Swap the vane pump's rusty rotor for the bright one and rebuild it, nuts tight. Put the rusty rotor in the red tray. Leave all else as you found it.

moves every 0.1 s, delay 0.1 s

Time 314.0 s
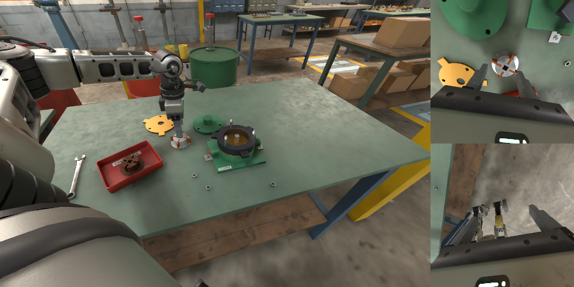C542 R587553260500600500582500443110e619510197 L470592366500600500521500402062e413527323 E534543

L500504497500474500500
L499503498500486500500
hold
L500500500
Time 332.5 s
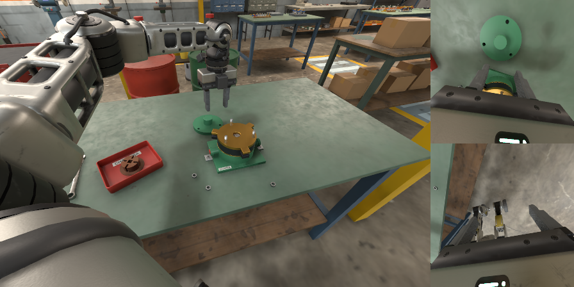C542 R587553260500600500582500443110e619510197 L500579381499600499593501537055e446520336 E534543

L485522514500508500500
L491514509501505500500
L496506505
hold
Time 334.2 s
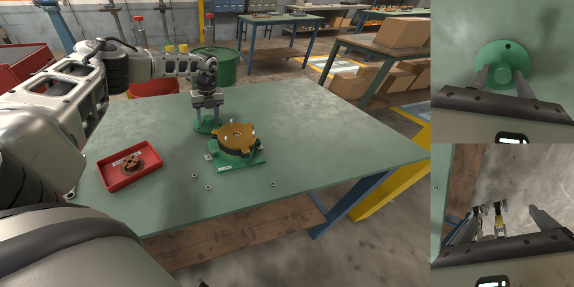C542 R587552260500600500582500443110e619510197 L493599388500600500597500524055e446529336 E534543

L500500500500500500460
L500500500500500500460
L500500500500500500490
L500498500500500500490
L500492500500500500490
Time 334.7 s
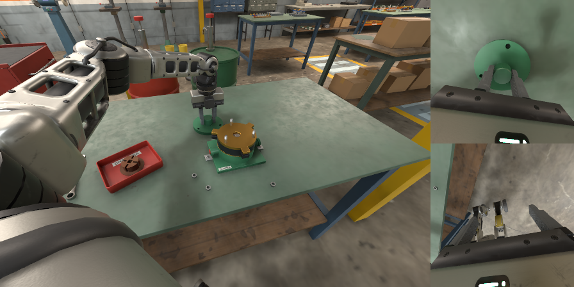C542 R587552260500600500582500443110e619510197 L493599388500600500597500524036e446529336 E534543

L501483499
L504467496
L507455492
L508446488
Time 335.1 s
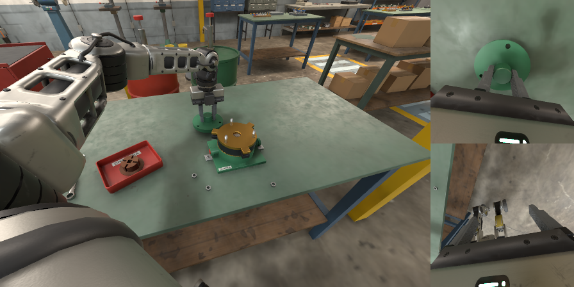C543 R587552260500600499582500443110e619509197 L494594387500600499597500524036e445526335 E534543

L509446486
L513453480
L517463472500499500500
L522476465
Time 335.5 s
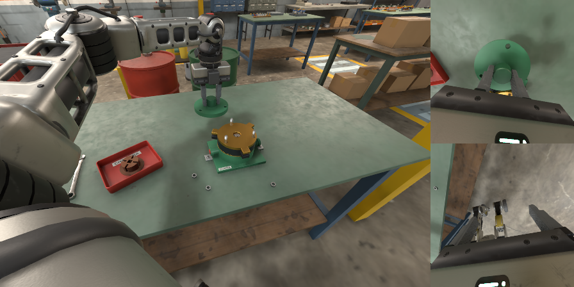C543 R587552260500600500582500443110e619510197 L498574381500600500597500524036e443518334 E534543

L525488461e500491498
L526496458500499500500e503493499
L526497458e507494500
L523496463e508495500
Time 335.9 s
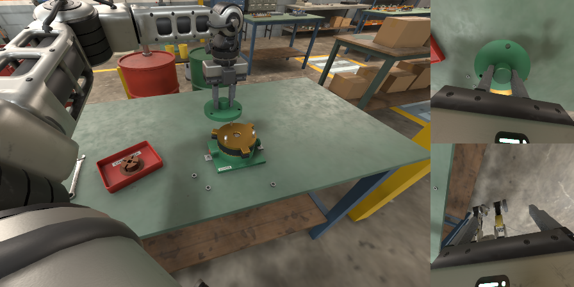C543 R587552260500600500582500443110e619510197 L508569364500600500596500526036e443514334 E534543

L519497470e508496500
L512501480e505497500
L506503489
L502502496
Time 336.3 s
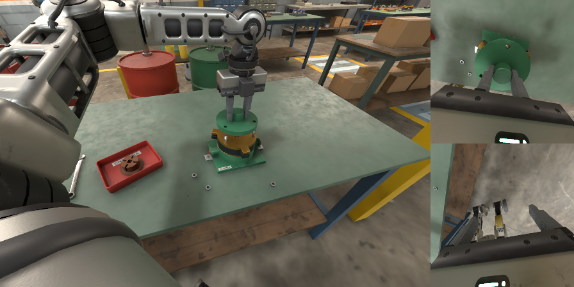C543 R587552260500600500582500443110e619510197 L516570351500600500596500526036e446513334 E534543

hold
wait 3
L500495500
hold
hold
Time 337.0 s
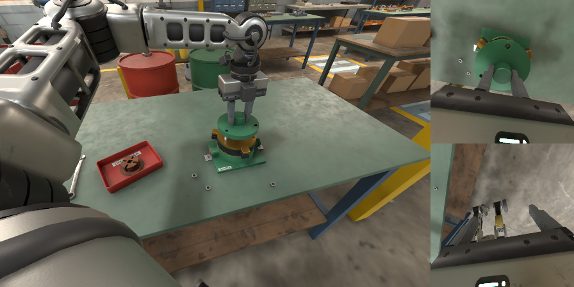C543 R587553260500600500582500443110e619510197 L517571350500600499596500526036e447513334 E534543

L500495499
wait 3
L499498499
L499500498500502500500
L500501498
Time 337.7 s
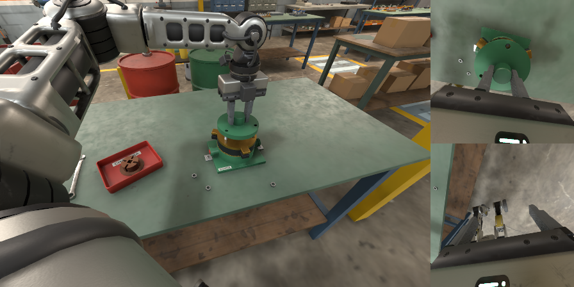C543 R587553260500600500582500443110e619510197 L517572350500600500597500526036e447513334 E534543

L500501499
L500501500
L500501500
L500501500
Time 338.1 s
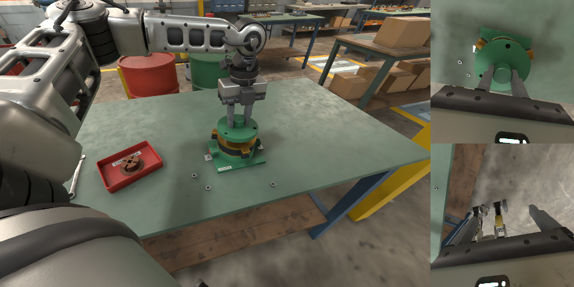C543 R587553260500600500582500443110e619510197 L517574350500600499597501525036e447514334 E534543

L500501499
L500502499
L500502499
L500501499
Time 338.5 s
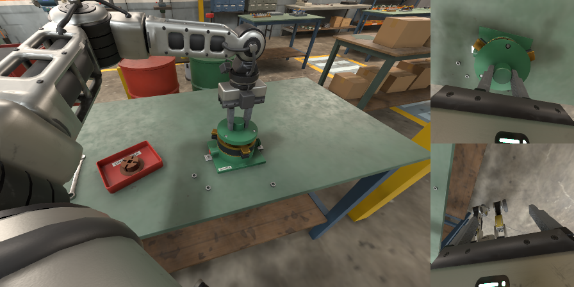C543 R587553260500600500582500443110e619510197 L517577350500600499597500525036e447515335 E534543

L500500499
L500501499
L500502499
L500501500
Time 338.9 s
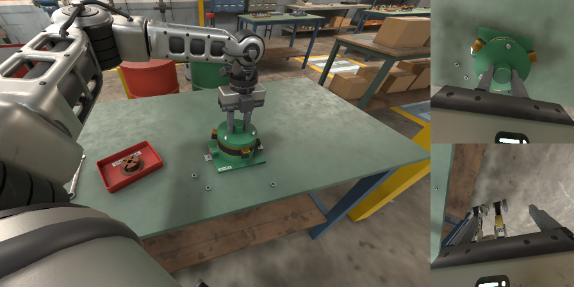C543 R587553260500600500582500443110e619510197 L517579350500600500597501525036e447516335 E534543

hold
hold
L500498499
L500496499
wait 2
L500500499500500500516
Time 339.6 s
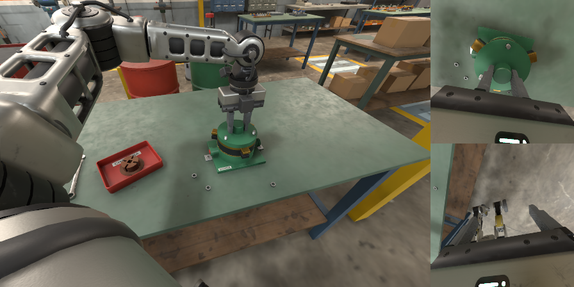C543 R587553260500600500582500443110e619510197 L517579350500600500597500525036e447516335 E534543

hold
hold
hold
L499498500
